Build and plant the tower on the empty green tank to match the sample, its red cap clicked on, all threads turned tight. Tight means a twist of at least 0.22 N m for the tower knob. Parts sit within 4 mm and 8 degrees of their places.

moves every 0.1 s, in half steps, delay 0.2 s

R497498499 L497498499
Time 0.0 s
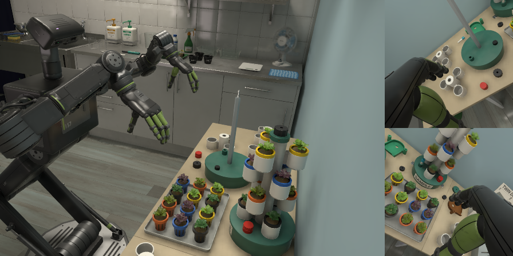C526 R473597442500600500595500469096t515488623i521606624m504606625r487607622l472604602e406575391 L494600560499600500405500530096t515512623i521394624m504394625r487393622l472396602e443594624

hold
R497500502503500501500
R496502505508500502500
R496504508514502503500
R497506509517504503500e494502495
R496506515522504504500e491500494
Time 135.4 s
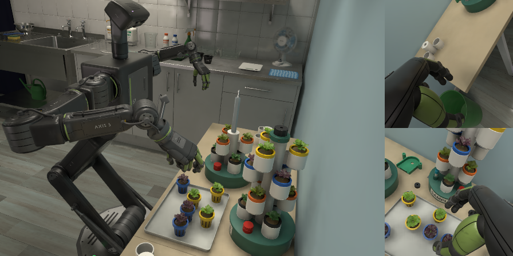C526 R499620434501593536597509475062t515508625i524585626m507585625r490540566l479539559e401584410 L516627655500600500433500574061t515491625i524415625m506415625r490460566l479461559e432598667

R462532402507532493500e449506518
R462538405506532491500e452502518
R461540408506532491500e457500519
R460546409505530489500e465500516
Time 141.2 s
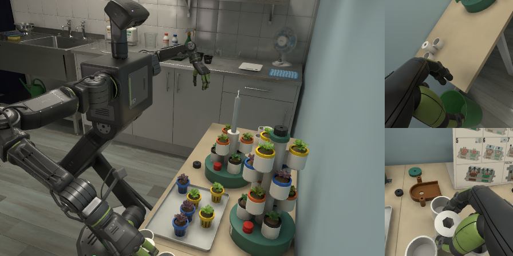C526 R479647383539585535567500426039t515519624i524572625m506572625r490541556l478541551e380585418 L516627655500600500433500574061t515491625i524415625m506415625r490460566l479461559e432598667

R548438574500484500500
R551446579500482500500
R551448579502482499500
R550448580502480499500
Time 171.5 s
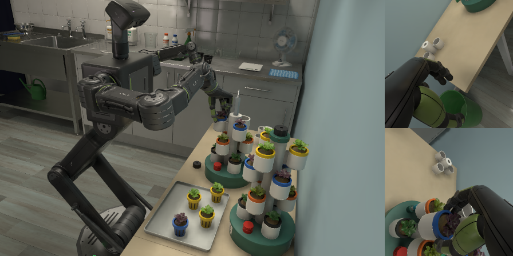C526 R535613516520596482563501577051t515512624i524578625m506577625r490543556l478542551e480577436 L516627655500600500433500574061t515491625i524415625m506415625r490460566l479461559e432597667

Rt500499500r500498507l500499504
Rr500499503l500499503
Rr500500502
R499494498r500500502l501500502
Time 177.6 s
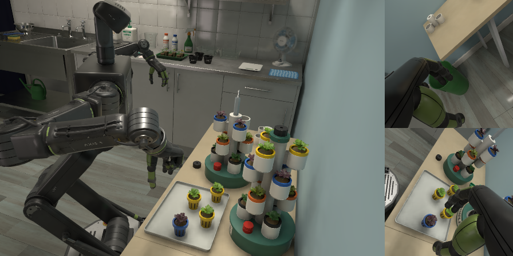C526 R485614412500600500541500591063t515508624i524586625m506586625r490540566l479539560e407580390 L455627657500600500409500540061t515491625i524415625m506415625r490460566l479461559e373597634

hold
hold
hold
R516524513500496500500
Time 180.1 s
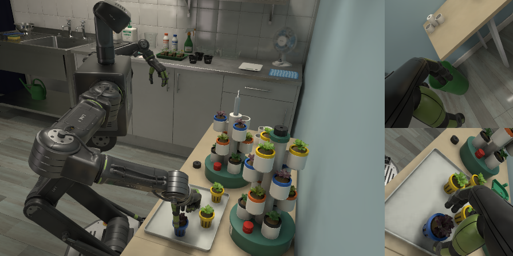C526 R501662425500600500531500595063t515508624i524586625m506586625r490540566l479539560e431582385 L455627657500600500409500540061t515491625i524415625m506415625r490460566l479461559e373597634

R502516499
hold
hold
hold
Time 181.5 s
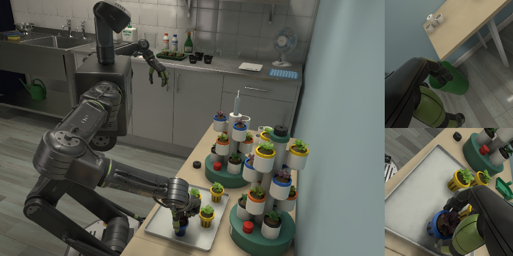C526 R501666425500600500531500595049t515513625i524577625m506576626r490540566l479539560e433583385 L455627657500600500409500540061t515491625i524415625m506415625r490460566l479461559e373597634

Rr500500497l501501497
Ri500493499m500493499r500500497l501501497
Rt501512499r500500497
Ri499493499r500500497l500500498
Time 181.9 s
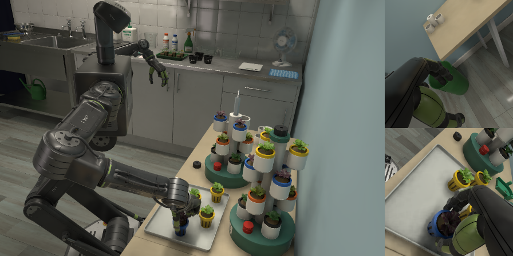C526 R501666425500600500531500595046t515516624i524577625m506576625r490540563l479540557e433583385 L455627657500600500409500540061t515491625i524415625m506415625r490460566l479461559e373597634

Rr500500497l500500498
hold
R502484499m500494498r500501497l500501498
R501458494
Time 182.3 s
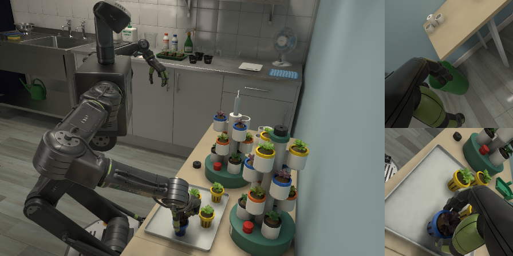C526 R501666425500600500531500595046t515515625i524576625m506576626r490540559l479540554e433583385 L455627657500600500409500540061t515491625i524415625m506415625r490460566l479461559e373597634

R504428495e468500500
R507406503m500495499r500501499l500501498
R520404523498496501500
R540418548498490501500
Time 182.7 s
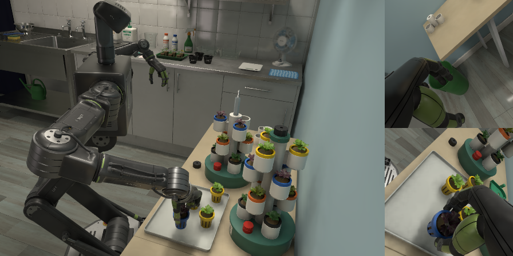C526 R501655425500600500531500595046t515515625i524576625m506575625r490541557l478541552e429583385 L455627657500600500409500540061t515491625i524415625m506415625r490460566l479461559e373597634

R558432564500486500500t502513498r499502499
R564442573501486502500
R565446577501486502500
R565448577502484499500
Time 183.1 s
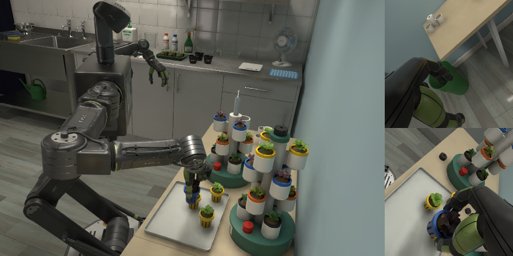C526 R510638435500600500523500597046t516515625i524576625m506576625r490543556l478542551e436584385 L455627657500600500409500540061t515491625i524415625m506415625r490460566l479461559e373597634

R565448574502484499500
R565446574500486500500
R566444571500486500500
R568440568502486499500
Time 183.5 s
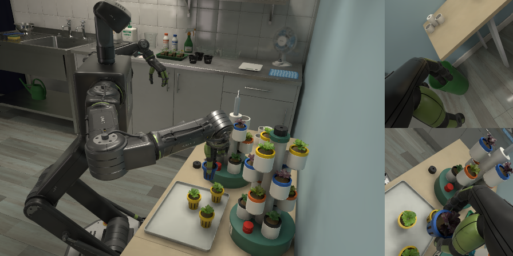C526 R524626452499600500512500599046t516515624i524577625m506576625r490543556l478542550e459585389 L455627657500600500409500540061t515491625i524415625m506415625r490460566l479461559e373597634

R569438562502486499500e593478558
R568434558500486500500t500512498e588468566
R569432555500488500500
R568430550500488500500
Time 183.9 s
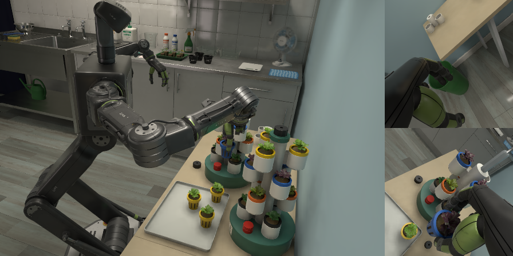C526 R539612466500600500501500600046t516515624i524577625m506576625r490543556l478542550e480583399 L455627657500600500409500540061t515491625i524415625m506415625r490460566l479461559e373597634

R567428551502488499500
R564430555500488500500
R556440568500484500500
R543456584500482500500
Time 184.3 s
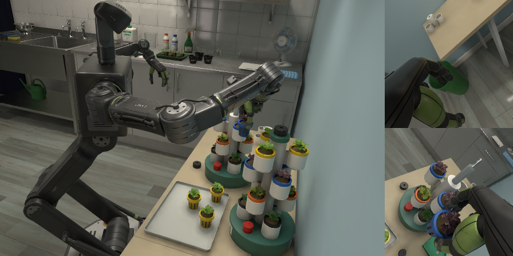C526 R554597478499600500492500600046t516515624i524576625m506576625r490543556l478542550e497575417 L455627657500600500409500540061t515491625i524415625m506415625r490460566l479461559e373598634

R526476598499482498500e534470607
R509496605501480497500e528482597
R497512606502480499500e519496589
R491522603500482500500
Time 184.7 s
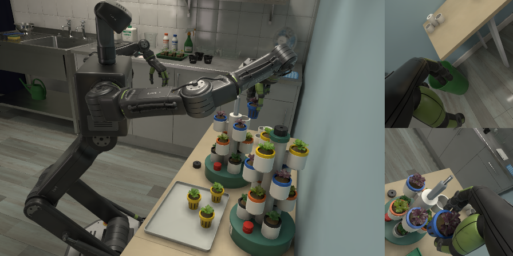C526 R562589498499600500478500598046t516515624i524576625m506576625r490543556l478542550e509568441 L455627657500600500409500540061t515491625i524415625m506415625r490460566l479461559e373597634

R488534586500486500500
R491550557502490499500
R495544525502494499500
R497522507
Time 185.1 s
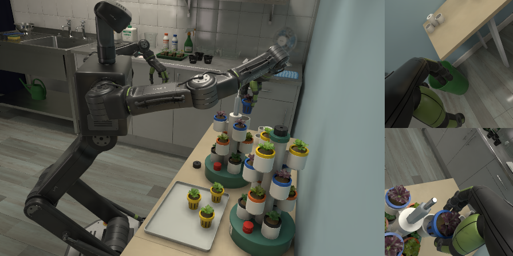C526 R560595519499600499466500594046t516515624i524576625m506576625r490543556l478542550e512568459 L455627657500600500409500540061t515491625i524415625m506415625r490460566l479461559e373597634

hold
hold
hold
hold
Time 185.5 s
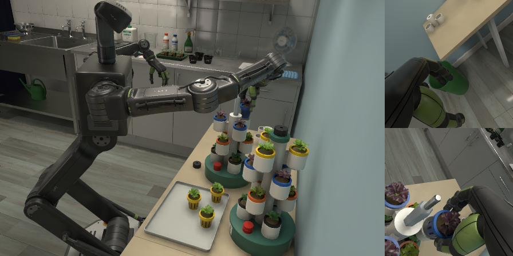C526 R560600521499600500464500593046t516515624i524576625m506576625r490543556l478542550e513572461 L455627657500600500409500540061t515491625i524415625m506415625r490460566l479461559e373597634

hold
R497496492
hold
hold
hold
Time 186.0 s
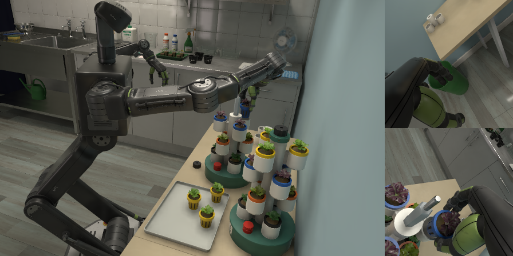C526 R560600521500600500464500593046t516515624i524576625m506576625r490543556l478542550e513572460 L455627657500600500409500540061t515491625i524415625m506415625r490460566l479461559e373597634

R495510503501500497500
R493520507
R493526505499500498500
R497526499
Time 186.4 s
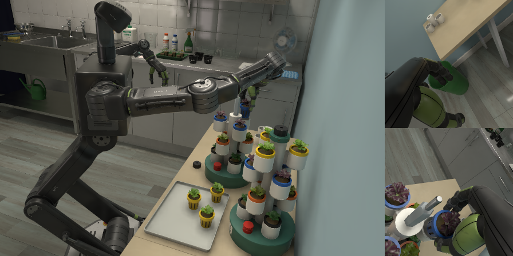C526 R560601521500600500464500593046t516515624i524576625m506576625r490543556l478542550e513573459 L455627657500600500409500540061t515491625i524415625m506415625r490460566l479461559e373597634

R499528496
R499526496
R498526497e500508493
R498524497
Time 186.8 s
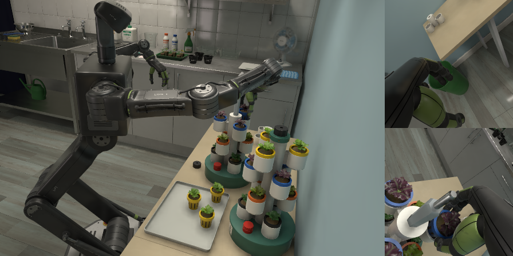C526 R559607522501600499464501593046t516515624i524576625m506576625r490543556l478542550e513576457 L455627657500600500409500540061t515491625i524415625m506415625r490460566l479461559e373597634

R499512496
hold
hold
R499500498
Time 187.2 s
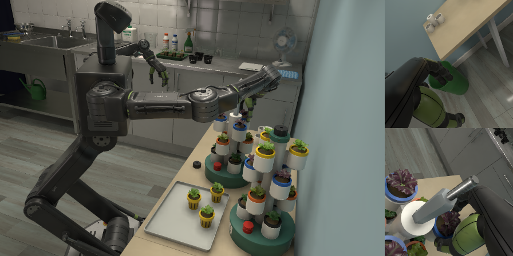C526 R559612522501600499464501593046t516515624i524576625m506576625r490543556l478542550e513578456 L455627657500600500409500540061t515491625i524415625m506415625r490460566l479461559e373597634

hold
Rt499512498
Rt499509499i499495500m500496499
Rt500503500i500498500m500498500
Rt501499500i500501500m500501500
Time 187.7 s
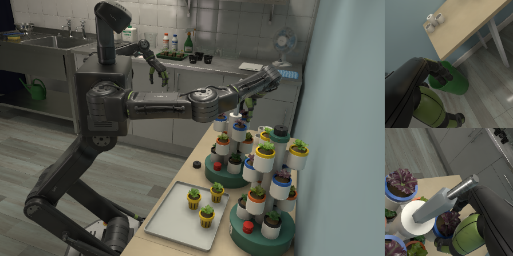C526 R559612522501600499464501593046t516515624i524576625m506576625r490543556l478542550e513578456 L455627657500600500409500540061t515491625i524415625m506415625r490460566l479461559e373597634

Rt501497500i500503500m500503500
Rt500495500i500505500m500505500
Rt500493500i500508500m500509500r500498504l500498504
Rt500496500i500506500m500507500r500499503l500499503
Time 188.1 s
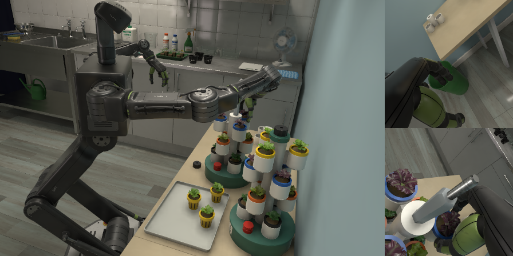C526 R559612522501600499464501593050t516513624i524578625m506577625r490543556l478542550e513578456 L455627657500600500409500540061t515491625i524415625m506415625r490460566l479461559e373597634

Ri500503500r500498507l501498506
Rt499500500m500501500r500499504l501500503
Rr500500504l500500503
R499492498r500500502l500500502
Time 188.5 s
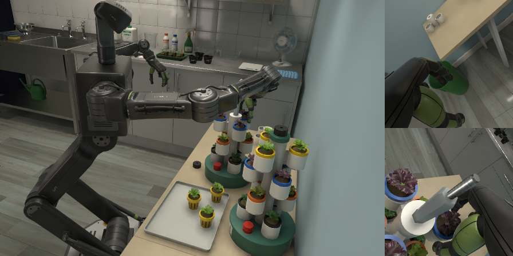C526 R559612522501600499464501593063t516508624i524585626m506585625r490542560l478540554e513578456 L455627657500600500409500540061t515491625i524415625m506415625r490460566l479461559e373597634

R499470498r500500502
R498444497r500500502
R493418493500502500500r500500502l501500501
R485404486498504501500r500499501
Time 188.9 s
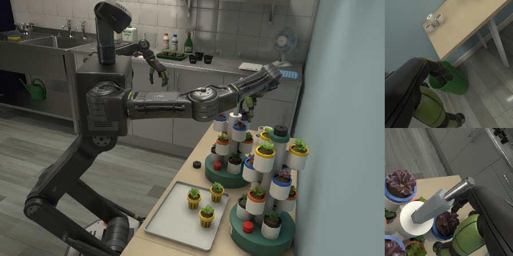C526 R559610522501600499464501593063t515508624i524585626m506586625r490541564l478540558e513577457 L455627657500600500409500540061t515491625i524415625m506415625r490460566l479461559e373597634

R472404473498506501500r500499501e488448479
R460410459497510502500l500499501e484452455
R449420450496514505500e481462440
R442430443496516505500e477470431
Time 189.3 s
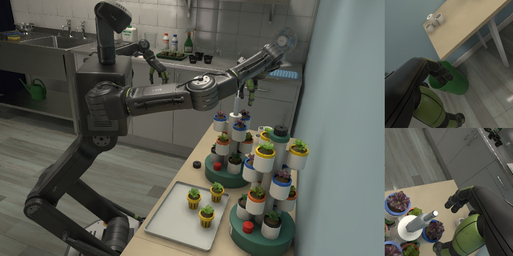C526 R556591519501600499467501594063t515508624i524585626m506586625r490540566l479540559e512567456 L455627657500600500409500540061t515491625i524415625m506415625r490460566l479461559e373597634

R439446432495516506500e470480421
R438464424495518506500e466490414
R440486415496518505500e460502406
R442504411496518505500
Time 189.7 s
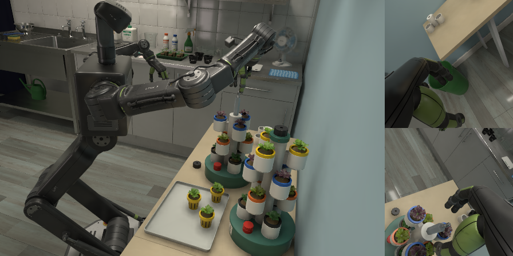C526 R544576507497600495478504597063t515508624i524585626m506586625r490540566l478539560e506561440 L455627657500600500409500540061t515491625i524415625m506415625r490460566l479461559e373597634

R446518411495518506500
R452528412495518506500
R455536412495518503500
R457542413495518503500e435530423
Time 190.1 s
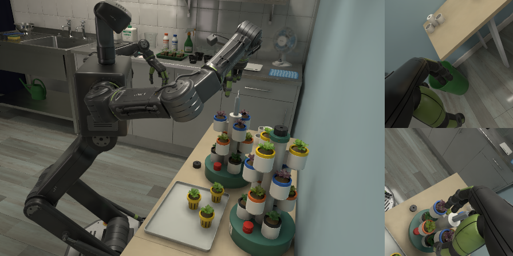C526 R531576488493599493491507599063t515508624i524585626m506586625r490540566l478539560e496563420 L455627657500600500409500540061t515491625i524415625m506415625r490460566l479461559e373597634

R457544413496516505500e429532428
R456544414498516504500e423532434
R456544414498516501500
R456542414498516501500
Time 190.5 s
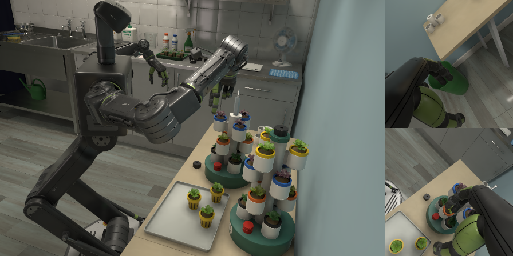C526 R521585469489599491505510599063t515508624i524585626m506586625r490540566l478539560e482570403 L455627657500600500409500540061t515491625i524415625m506415625r490460566l479461559e373597634

R453542413499516498500
R451542415501514497500
R450540416501514497500
R450538416502516496500
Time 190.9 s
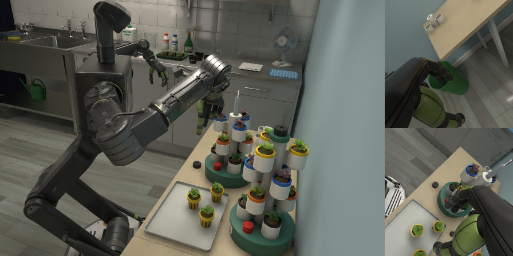C526 R511595451488599492517510598063t515508624i524585626m506586625r490540566l478539560e462578390 L455627657500600500409500540061t515491625i524415625m506415625r490460566l479461559e373597634

R448536417503516493500
R445536416503514493500e384532497
R445536416503514491500e386534507
R446536418503514491500e396536515
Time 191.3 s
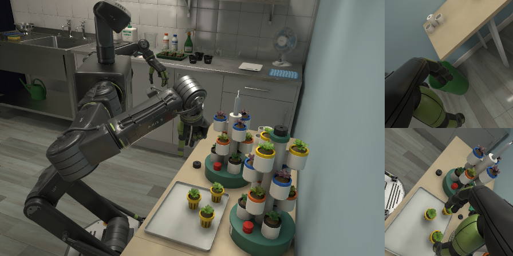C526 R499604433491600496528507596063t515508624i524585626m506586625r490540566l478539560e437585385 L455627657500600500409500540061t515491625i524415625m506415625r490460566l479461559e373597634

R454532429502512492500
R463526445503510493500
R480512470
R496502491500502500500
